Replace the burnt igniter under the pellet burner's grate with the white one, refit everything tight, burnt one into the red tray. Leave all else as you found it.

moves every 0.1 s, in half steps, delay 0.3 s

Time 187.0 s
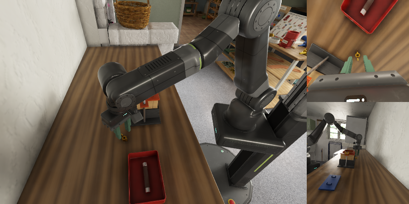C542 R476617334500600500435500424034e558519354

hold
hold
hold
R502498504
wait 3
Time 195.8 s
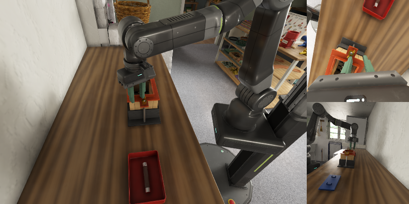C542 R489593357500600501422500437033e577505369

R529498464498484499500
R511498471498482499500
R496500475500482500500
R488500476500482500500
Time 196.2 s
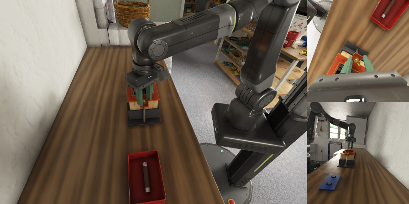C542 R496593351500600500431500427034e582503368

R483498483500482500500
R479500492500482500500
R471500509499484502500
R466498522499484502500
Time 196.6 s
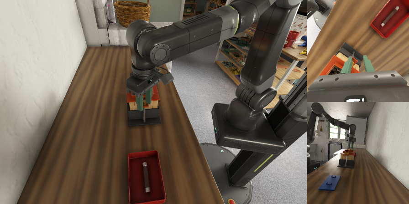C542 R494593347500600501442501418034e579504366

R474498525500482500500
R489500525500482500500
R505500526500482500500
R517498527499482502500
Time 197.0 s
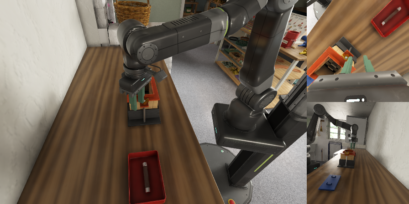C542 R487593349500600501454501411034e574507366

R521498523499482502500
R527498515500482500500
R542498501501482498500
R553498489502482501500
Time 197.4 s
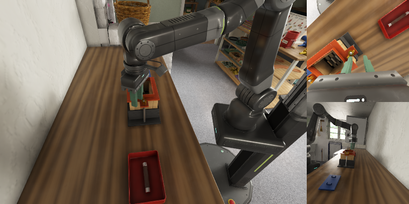C542 R489593354500600500466500406033e576505368

R545498483500484500500
R527498480500484500500
R511500475500482500500
R505500474500484500500
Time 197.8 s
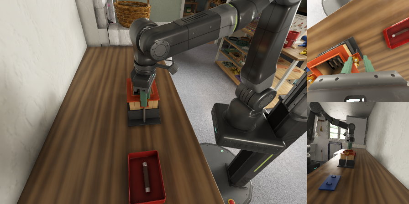C542 R498593353500600500479500402034e583502369

R501500481498490499500
hold
R502498501500500500500
hold
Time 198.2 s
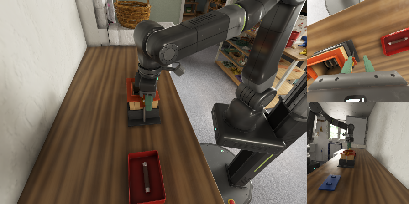C542 R499594348500600500490500400034e584502368

R500498500
R496498495500492500500
R487498491500484500500
R470500493500482500500
R458500499500482500500
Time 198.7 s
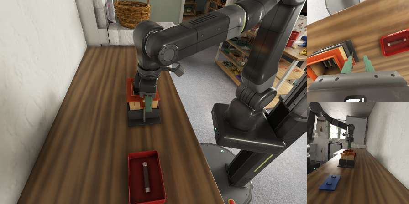C542 R499593347500600500491500400034e583503367

R465500507499482502500
R481500516499482502500
R494498525499484502500
R500498530500484500500
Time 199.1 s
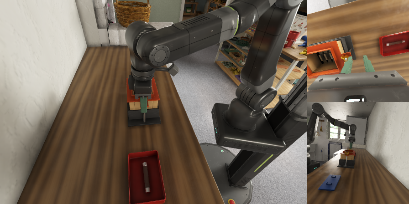C542 R492594346501600501505501400034e577505365

R507498528500482500500
R517498525500482500500
R536498522502482501500
R551498518502482501500
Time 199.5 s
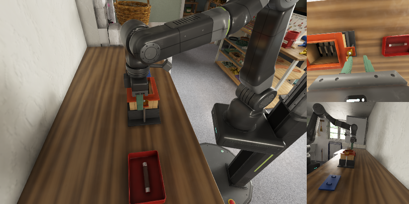C542 R491594351500600500518500402033e577505367

R548498508500482500500
R535498496500482500500
R522500484500482500500
R518500476501484498500
